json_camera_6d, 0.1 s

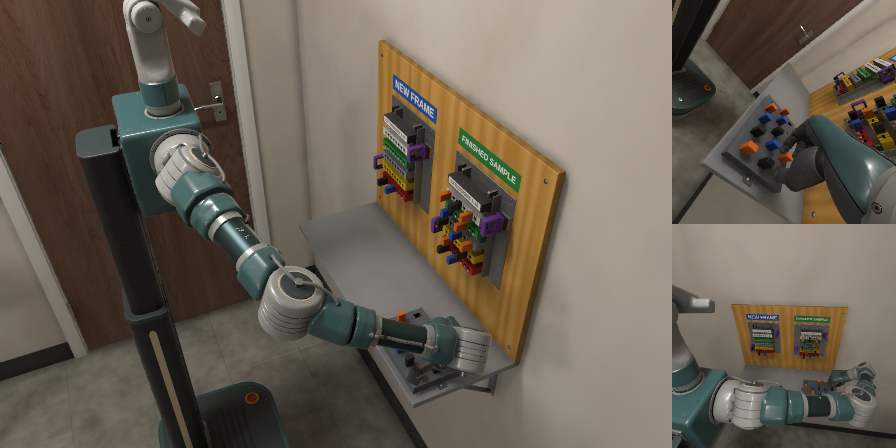R 213 276 1258, 21 61 77, -43 -65 63, 9, tips 16 29 125, 15 64 125, 6 43 74, -10 40 66, -22 39 60. Base. Camera 1974, -3 -79 -62
{"arm": {"position": [0.213, 0.276, 1.258], "rotation": [-0.877, 0.463, -0.130, -0.434, -0.646, 0.628], "gripper": 0.009, "thumb": [0.016, 0.029, 0.125], "index": [0.015, 0.064, 0.125], "middle": [0.006, 0.043, 0.074], "ring": [-0.010, 0.040, 0.066], "little": [-0.022, 0.039, 0.060]}, "base": [0.000, 0.000, 0.000]}

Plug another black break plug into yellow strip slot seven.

{"arm": {"position": [0.212, 0.279, 1.261], "rotation": [-0.877, 0.462, -0.130, -0.434, -0.646, 0.628], "gripper": 0.009, "thumb": [0.016, 0.029, 0.125], "index": [0.015, 0.064, 0.125], "middle": [0.006, 0.043, 0.073], "ring": [-0.010, 0.040, 0.065], "little": [-0.021, 0.040, 0.060]}, "base": [0.000, 0.000, 0.000]}
